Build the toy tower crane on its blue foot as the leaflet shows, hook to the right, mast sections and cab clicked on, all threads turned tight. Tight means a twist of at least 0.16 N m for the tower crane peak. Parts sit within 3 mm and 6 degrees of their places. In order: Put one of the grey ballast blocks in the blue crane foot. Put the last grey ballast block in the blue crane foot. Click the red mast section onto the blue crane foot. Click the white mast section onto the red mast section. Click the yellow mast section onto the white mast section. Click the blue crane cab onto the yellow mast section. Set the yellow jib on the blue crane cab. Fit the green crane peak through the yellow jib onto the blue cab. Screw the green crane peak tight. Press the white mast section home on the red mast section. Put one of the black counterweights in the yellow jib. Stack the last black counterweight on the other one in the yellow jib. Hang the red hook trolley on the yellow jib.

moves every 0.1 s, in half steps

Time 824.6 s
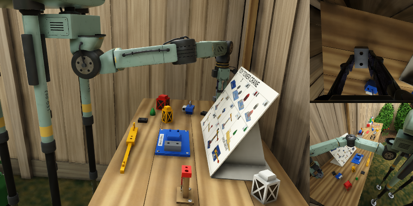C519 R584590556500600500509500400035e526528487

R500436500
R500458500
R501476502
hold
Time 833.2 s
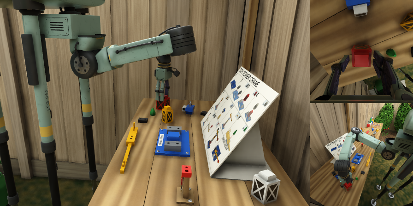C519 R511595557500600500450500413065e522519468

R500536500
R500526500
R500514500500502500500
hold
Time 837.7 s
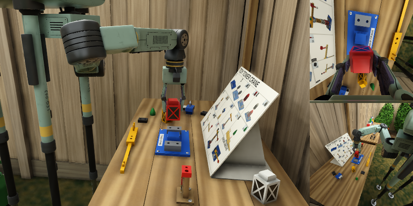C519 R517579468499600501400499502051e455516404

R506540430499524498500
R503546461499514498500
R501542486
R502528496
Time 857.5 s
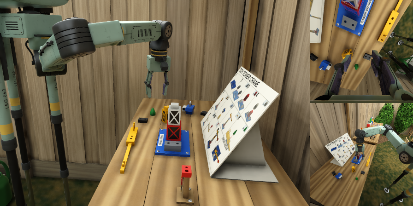C519 R503571497496600509405499469056e447515422

R556532575489472493500e585508569
R550534568489476493500e570510564
R537536550492482494500
R526536533496488495500
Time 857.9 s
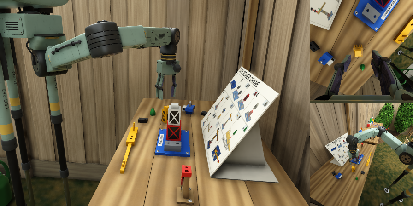C519 R513578511498600501412499453056e463517436

R513532515
R504524505
R500514500
hold
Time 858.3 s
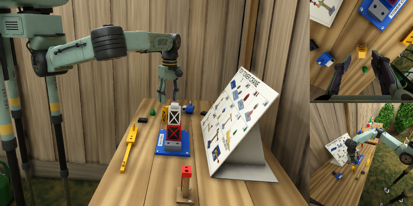C519 R515584512499600500413500451056e465519437

hold
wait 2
R500514500
R497528500500498500496
R497542500
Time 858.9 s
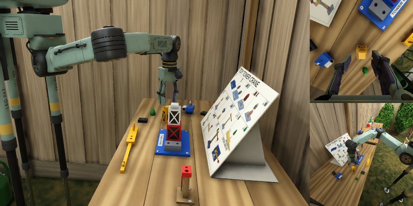C519 R515586513500600501413500451055e465520437

R499546498499500498494
R498548501
R498546501
R498536501500498500500
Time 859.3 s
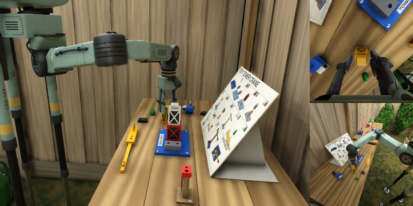C519 R515596513500600500413500451049e466524437

R499524498
R499512498
hold
hold
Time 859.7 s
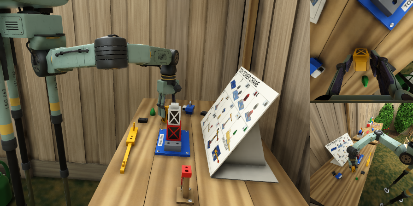C519 R514600512500600500413500450049e466526437

R500500500500500500478
hold
hold
hold
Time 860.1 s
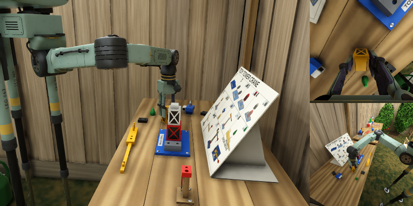C519 R514600512500600500413500450036e466526437

hold
hold
hold
hold
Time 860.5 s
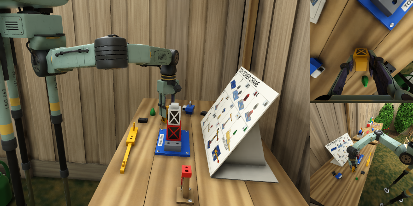C519 R514600512500600500413500450035e466526437

R500496500
R500482500500500500490
R500462500
R500436500
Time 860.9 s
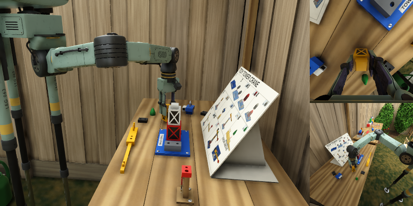C519 R514596512500600500413500450035e466524437

R500416500
R501414502
R500428500
R500450500
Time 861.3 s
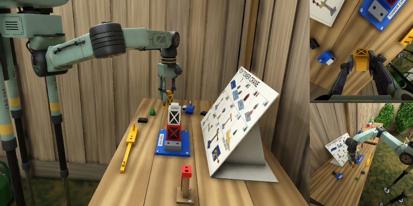C519 R514580513500600500413500450035e464516438

R500466500
R500484500
hold
hold
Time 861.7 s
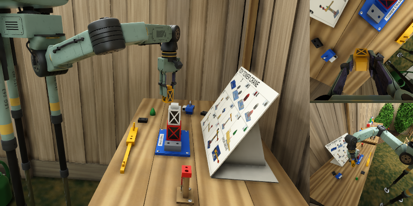C519 R514575512500600500413500450035e463514438

hold
hold
R501500502
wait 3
R501492483500492500500
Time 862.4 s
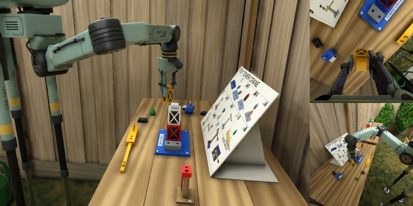C519 R515575513500600500413500450035e463514438

R503482463500482500500e482506476
R505470435500470500500
R505462414500460500500
R506456400500452500500
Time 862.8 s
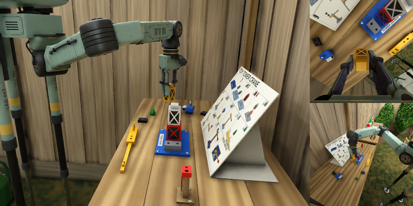C519 R515570501500600500425500434035e457515431

R507454397500450500500
R507452394498448501500
R507450391498448501500
R507452394498448501500
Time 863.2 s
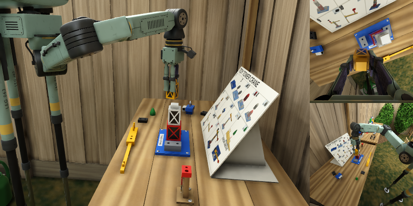C519 R517560479500600500453500412035e448515423

R508458398500450500500
R505482420500460500500e470498481
R503506439498470501500e473492487
R503520466497482500500e482494492
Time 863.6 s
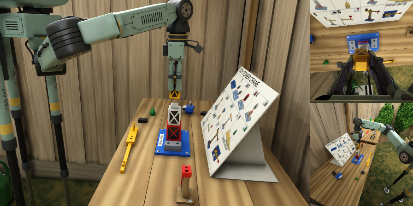C519 R518555461499600500481500402035e441515418

R502524490
R500516500
hold
R500500500
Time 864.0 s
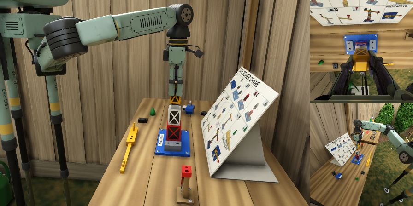C519 R518559460500600500484500401035e440515418

hold
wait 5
R498504501
R497508500
R497514500
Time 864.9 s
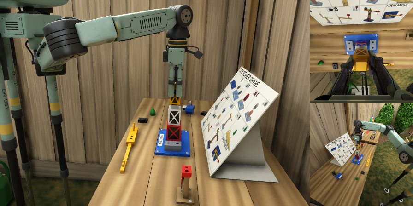C519 R518560460500600500484500401035e440516418

R500518500
R500522500
R500524500
R502534499
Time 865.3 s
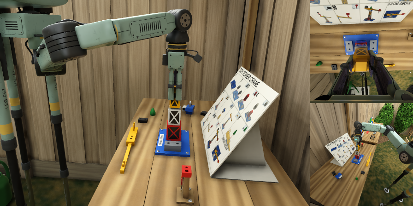C519 R518564460500600500484500401035e440517417

R503532500
R503530500500500500500
R504536499
R504538499
hold
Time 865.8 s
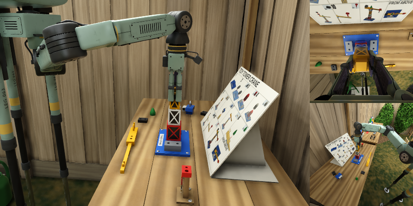C519 R518564460500600500484500401035e440518417

hold
R503530497
R502522499
R502516499
R500510500
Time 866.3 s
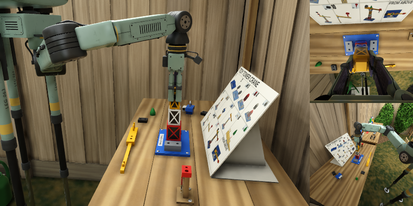C519 R518564460500600500484500401035e440518417

R500508500
hold
hold
R502508499500500500513
hold
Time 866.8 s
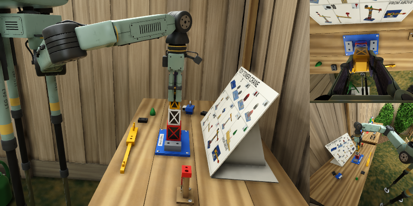C519 R518564460500600500484500401035e440518417

hold
hold
hold
hold
